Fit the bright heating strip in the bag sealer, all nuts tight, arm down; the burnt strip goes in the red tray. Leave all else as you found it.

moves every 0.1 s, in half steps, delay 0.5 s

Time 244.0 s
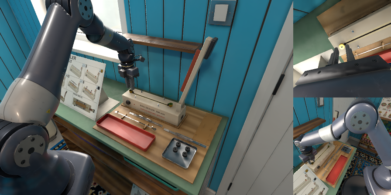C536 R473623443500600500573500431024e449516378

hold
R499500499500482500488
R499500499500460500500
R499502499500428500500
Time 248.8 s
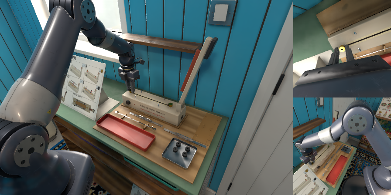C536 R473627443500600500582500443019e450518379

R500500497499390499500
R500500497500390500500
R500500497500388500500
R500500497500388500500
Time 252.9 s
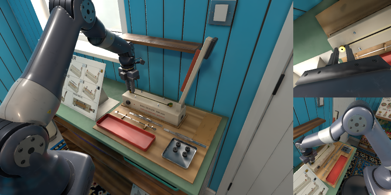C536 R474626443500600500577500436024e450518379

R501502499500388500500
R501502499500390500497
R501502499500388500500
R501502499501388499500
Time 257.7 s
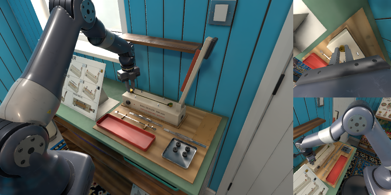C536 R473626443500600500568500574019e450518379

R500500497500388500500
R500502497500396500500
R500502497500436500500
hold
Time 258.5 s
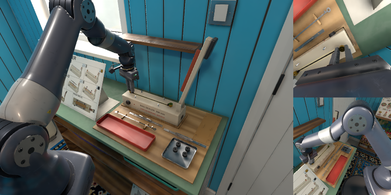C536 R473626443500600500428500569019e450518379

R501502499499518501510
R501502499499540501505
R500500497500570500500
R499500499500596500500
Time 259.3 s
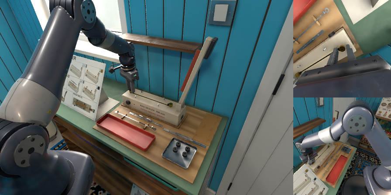C536 R474626443500600500451500587024e450517379

R501502499500612500500
R499502499500612500500
R499500499500610500500
R499500499500612500500
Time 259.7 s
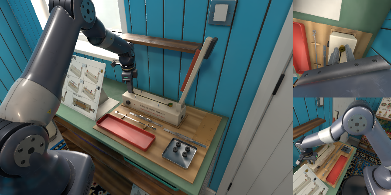C536 R473626443500600500533500595024e450517379

R501502499500612500500
R500502497501612501500
R500500497501610501500
R500500497500602500500
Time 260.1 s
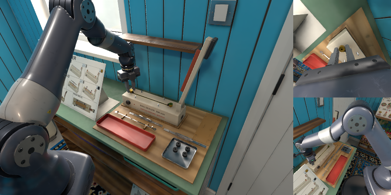C536 R473626443500600500592500538024e450518379

R500502500500564500500
hold
hold
R500500497500500500500
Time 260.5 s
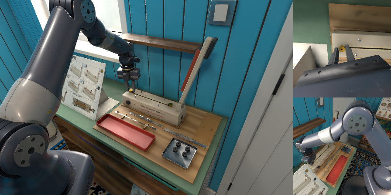C536 R474626443500600500589500455024e450518379

hold
R500500497500498500492
R499502499500482500500
R500502497500460500500
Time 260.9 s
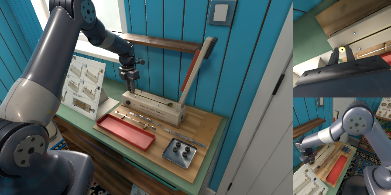C536 R474626443500600500573500432024e450518379

R500502497500430500500
R500502497500402500500
R500502497500392500500
R500502497500390500500
R500502497500388500500
R500502497500388500500
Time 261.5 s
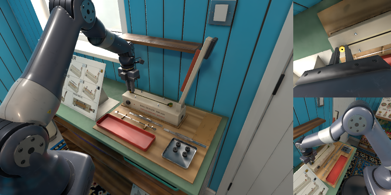C536 R473626443500600500586500449019e450518379

R501502499500388500500
R501502499500390500500
R501502499501388499500
R501500499501388499500
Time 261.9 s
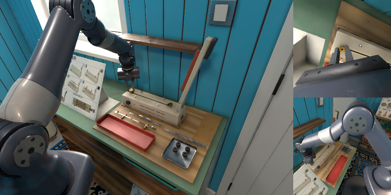C536 R473626443500600500596500528019e450518379

R501502499501390499500
R501502499500388500500
R500502497500388500500
R500500497501396499500
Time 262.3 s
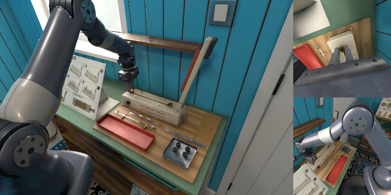C536 R473626443499600500541501591018e450518379

R500500497501434499500
hold
hold
R500502497500500500500
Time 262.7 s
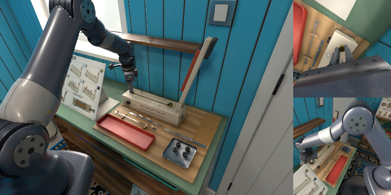C536 R473626443500600500459500591018e450518379

hold
hold
R500502497500518500506
R500502497500540500500
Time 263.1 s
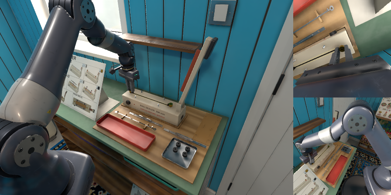C536 R473626443500600500427500568018e450517379

R501500499500570500500
R500500500500598500500
R500500500500610500500
R499500499500610500500
R500502497500612500500
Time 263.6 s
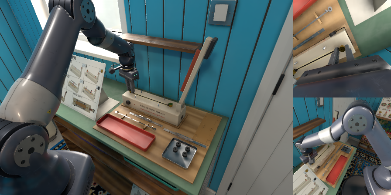C536 R474626443500600500438500578024e450517379

R500502497500610500500
R500502497500612500500
R499500499500610500500
R500500500501612501500
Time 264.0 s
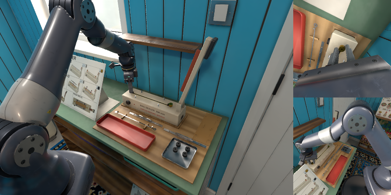C536 R474626443500600500512500599024e450517379

R500502500501612501500
R500502497500612500500
R500500497500612500500
R500500497500612500500
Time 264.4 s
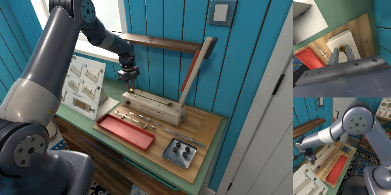C536 R473626443500600500582500557024e450518379

R500502497500602500500
R499502499500562500500
R499500499500522500500
hold
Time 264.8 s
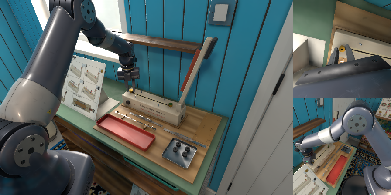C536 R474626443500600500597500475024e450518379

hold
R501502499501482501492
R501502499501460501500
R500502497500428500500
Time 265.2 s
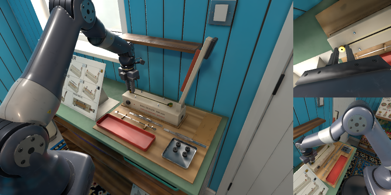C536 R473626443500600500573500431024e450518379

R500502497499402499500
R500502497500392500500
R500502497500390500497
R501502499501388499500
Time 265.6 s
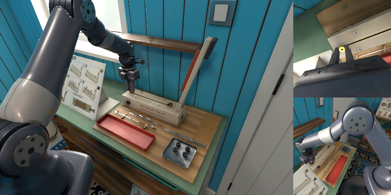C536 R473626443499600500582501443019e450518379

R501502499501388499500
R501502499500388500500
R501502499499388499500
R501502499501388499500
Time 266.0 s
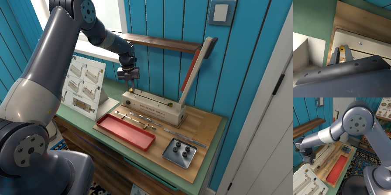C536 R473626443500600500598500518018e450518379

R501500499501388499500
R501500499500388500500
R501502499500388500500
R501500499501390499500
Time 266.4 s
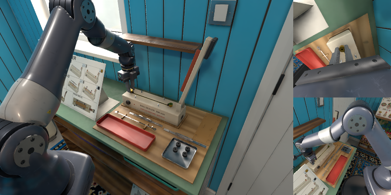C536 R473626443500600499551501586018e450518379

R501500499501396499500
R501500499500436500500
R501502499500478500500
hold
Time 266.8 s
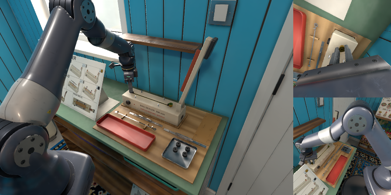C536 R473626443500600500469500595018e450518379

hold
R501502499501518499506
R501502499501540499500
R501502499500572500500
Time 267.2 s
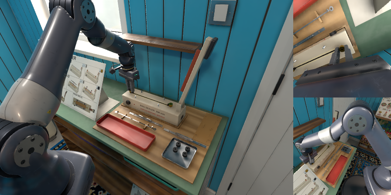C536 R473626443500600500427500568018e450518379

R500500497500600500500
R499500499500610500500
R499500499500612500500
R499502499500612500500
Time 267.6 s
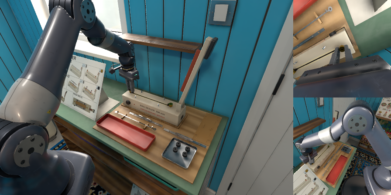C536 R474626443500600500437500578024e450518379

R500502497500610500500
R500502497500612500500
R500500497500612500500
R499500499500610500500
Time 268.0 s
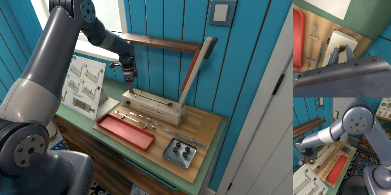C536 R474626443500600500513500599024e450518379

R499500499501610501500
R499502499501610501500
R501502499500614500500
R501502499500610500500
